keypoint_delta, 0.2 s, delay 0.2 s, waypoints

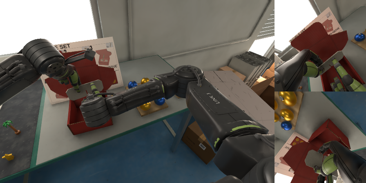R -182 357 398, -40 -5 92, -12 99 1, 48, tips 15 16 124, 23 77 126, 6 82 125, -10 42 59, -22 41 54. L -238 337 392, 4 100 3, 38 2 -92, 0, tips 15 -40 125, 23 -54 125, 6 -52 126, -10 -41 57, -21 -40 52. Base. Camera 532, 0 67 74, 100 0 0

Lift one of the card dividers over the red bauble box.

R502500497501490500498510501t500494500i501506500m500502500r500500503l501497503 L500499500t502485494i499506498m500508496r500500500l500500500 B499500500
